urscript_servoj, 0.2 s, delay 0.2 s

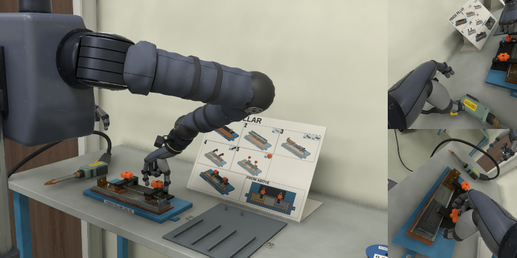R joints 78 34 -113 105 91 -31 -31, 403 -26 69, 0 -1 -100, -8 100 -1, 40, tips 15 9 124, 15 84 125, 7 43 74, -10 40 66, -21 40 59. L joints 59 90 -86 110 131 -24 -52, 448 348 169, 10 -27 -96, -78 57 -24, 74, tips 15 -2 125, 23 -91 125, 7 -91 125, -10 -40 66, -22 -39 59. Torso joints 836. Base. Camera -451 -894 535, 74 63 -23, 65 -76 3
servoj([1.3602, 0.5899, -1.9713, 1.8262, 1.5936, -0.5405, -0.5495]) # right
rq_move(150) # right
set_thumb([0.015, 0.009, 0.124]) # right
set_index([0.015, 0.084, 0.125]) # right
set_middle([0.007, 0.043, 0.074]) # right
set_ring([-0.010, 0.040, 0.066]) # right
set_little([-0.021, 0.040, 0.059]) # right
servoj([1.0329, 1.5730, -1.4956, 1.9124, 2.2887, -0.4184, -0.9090]) # left
rq_move(58) # left
set_thumb([0.015, -0.002, 0.125]) # left
set_index([0.023, -0.091, 0.125]) # left
set_middle([0.007, -0.091, 0.125]) # left
set_ring([-0.010, -0.040, 0.066]) # left
set_little([-0.022, -0.039, 0.059]) # left
set_torso([0.836])
set_base([0.000, 0.000, 0.0000])

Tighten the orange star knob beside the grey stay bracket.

servoj([1.3606, 0.5306, -1.9589, 1.7451, 1.6617, -0.5470, -0.5998]) # right
rq_move(151) # right
set_index([0.014, 0.084, 0.125]) # right
set_middle([0.007, 0.044, 0.073]) # right
servoj([1.0319, 1.5734, -1.4965, 1.9126, 2.2924, -0.4170, -0.9135]) # left
set_middle([0.007, -0.092, 0.125]) # left
set_ring([-0.010, -0.040, 0.065]) # left
set_little([-0.021, -0.039, 0.059]) # left
set_base([0.000, 0.000, -0.0002])
